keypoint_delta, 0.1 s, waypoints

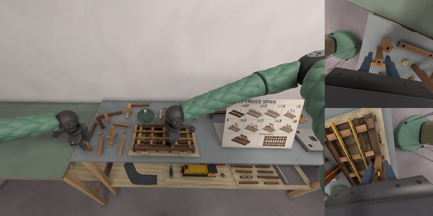R 60 611 383, 1 100 0, -2 0 -100, 30. L -430 646 384, 0 100 0, -10 0 99, 36. Base. Head 1 43. Camera 1594, 0 69 73, 100 0 0

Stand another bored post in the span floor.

R500500498500500503500501503 L499500499 E499500
